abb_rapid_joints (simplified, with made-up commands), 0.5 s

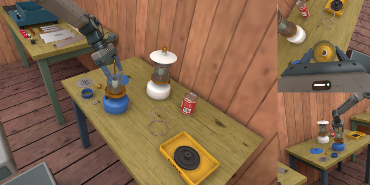R joints -3 35 11 97 -51 53 -70, 636 -2 206, 23 -49 -84, -90 -43 1, 77. Torso joints 404. Base. Camera 257 -586 661, 52 58 -63, 77 -64 5
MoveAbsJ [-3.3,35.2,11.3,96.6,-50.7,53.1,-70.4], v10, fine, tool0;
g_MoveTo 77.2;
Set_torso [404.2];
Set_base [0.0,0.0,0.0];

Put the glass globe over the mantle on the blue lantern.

MoveAbsJ [-3.5,35.7,11.1,96.8,-51.0,52.6,-69.8], v20, fine, tool0;
g_MoveTo 72.1;
